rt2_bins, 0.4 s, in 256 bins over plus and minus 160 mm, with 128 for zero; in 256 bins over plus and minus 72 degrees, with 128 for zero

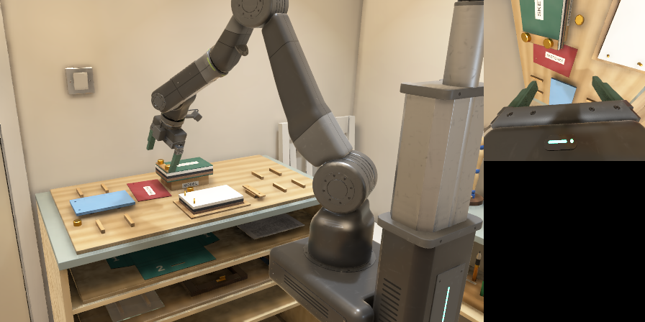R 614 225 158, 37 15 -92, -88 -24 -40, 110. Base. Camera -579 654 550, 82 -49 -31, -51 -86 1

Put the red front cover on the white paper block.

0 146 134 124 98 127 198 0 128 128 128
